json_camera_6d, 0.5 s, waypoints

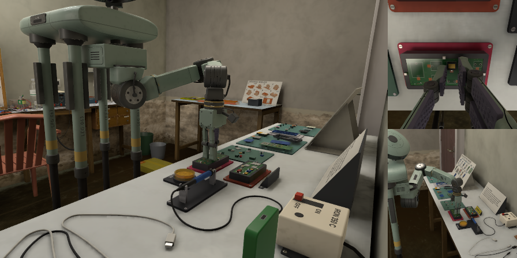R 59 79 823, -3 98 21, -60 15 -79, 17. Base. Camera 289, 3 -98 -21
{"arm": {"position": [0.059, 0.079, 0.823], "rotation": [0.802, 0.148, -0.579, -0.597, 0.149, -0.789], "gripper": 0.017}, "base": [0.000, 0.000, 0.000]}

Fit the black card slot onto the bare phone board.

{"arm": {"position": [0.063, 0.080, 0.820], "rotation": [0.801, 0.149, -0.579, -0.597, 0.148, -0.788], "gripper": 0.000}, "base": [0.000, 0.000, 0.000]}
